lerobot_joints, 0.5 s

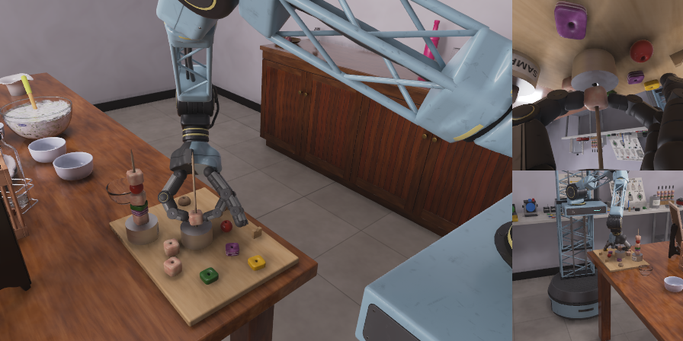R joints -35 62 -40 91 54 81 102, 646 187 75, -49 30 -82, -63 -77 9, 29, tips 0 -29 157, 30 101 174, 0 23 160, -30 101 174. Torso joints 507. Camera 0 510 594, 70 -53 -48, -59 -81 2
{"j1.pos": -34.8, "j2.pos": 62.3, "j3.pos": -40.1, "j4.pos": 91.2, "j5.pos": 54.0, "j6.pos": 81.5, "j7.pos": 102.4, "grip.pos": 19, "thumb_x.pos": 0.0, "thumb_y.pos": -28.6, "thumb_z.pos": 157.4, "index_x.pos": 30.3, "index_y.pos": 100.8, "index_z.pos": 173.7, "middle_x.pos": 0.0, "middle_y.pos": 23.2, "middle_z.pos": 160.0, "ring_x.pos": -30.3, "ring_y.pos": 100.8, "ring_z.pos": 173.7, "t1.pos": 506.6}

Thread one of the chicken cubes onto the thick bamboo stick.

{"j1.pos": -34.8, "j2.pos": 62.8, "j3.pos": -39.8, "j4.pos": 91.3, "j5.pos": 54.4, "j6.pos": 80.5, "j7.pos": 102.2, "grip.pos": 9, "thumb_x.pos": 0.0, "thumb_y.pos": -25.6, "thumb_z.pos": 156.4, "index_x.pos": 30.3, "index_y.pos": 101.2, "index_z.pos": 173.5, "middle_x.pos": 0.0, "middle_y.pos": 18.9, "middle_z.pos": 157.9, "ring_x.pos": -30.3, "ring_y.pos": 101.2, "ring_z.pos": 173.5, "t1.pos": 506.6}
